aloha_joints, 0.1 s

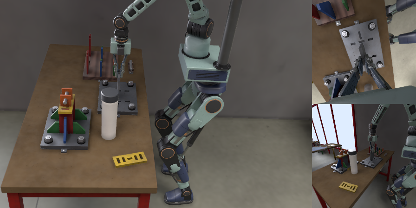R joints -55 33 -48 121 38 42 71, 427 105 904, 1 0 -100, -100 -2 -1, 9. Torso joints 363. Base. Camera 456 1716 1839, -12 -82 -56, -99 8 10
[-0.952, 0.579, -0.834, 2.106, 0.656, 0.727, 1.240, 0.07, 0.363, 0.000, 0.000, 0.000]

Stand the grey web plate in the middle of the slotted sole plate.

[-0.946, 0.581, -0.828, 2.111, 0.661, 0.719, 1.233, 0.00, 0.363, 0.000, 0.000, 0.000]
